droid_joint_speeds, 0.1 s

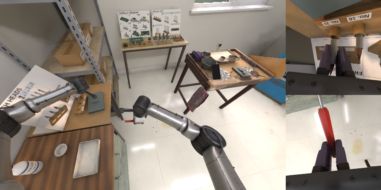R joints 61 5 -76 90 71 -91 -31, 437 107 849, -14 18 -97, 93 37 -7, 13. L joints 68 66 -82 90 44 -90 109, 527 567 879, 10 62 -78, -99 17 1, 14. Torso joints 294. Base. Camera 231 17 1433, 57 13 -81, 23 -97 0

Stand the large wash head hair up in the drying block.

[0.00, 0.00, 0.00, 0.00, 0.00, 0.00, 0.00, 1.00, -0.07, -0.01, -0.01, -0.02, -0.06, 0.08, 0.08, 1.00, 0.000, 0.000, 0.000, 0.00]
